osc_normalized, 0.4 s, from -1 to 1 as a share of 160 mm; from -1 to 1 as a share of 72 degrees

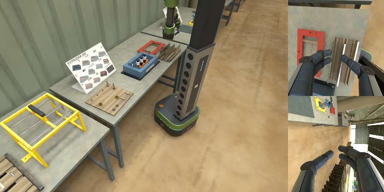R 263 -663 1245, 35 -87 -34, 13 -32 94, 12, tips 0 -15 146, 12 14 147, -12 14 146. L 356 -150 1064, 25 -10 -96, -90 -39 -19, 22, tips 0 20 145, 12 -19 147, -12 -19 147. Base. Camera -912 1248 1846, 58 -45 -68, -61 -79 1

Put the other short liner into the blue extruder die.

[-0.001, -0.002, -0.001, 0.000, 0.000, 0.000, 0.81, 0.000, 0.000, 0.000, 0.000, 0.000, 0.000, 0.000, 0.000, 0.000, -0.323, -0.133, -0.373, 0.086, 0.097, -0.016, 0.65, 0.000, 0.000, 0.000, 0.000, 0.000, 0.000, 0.000, 0.000, 0.000, 0.000, 0.000, 0.000]
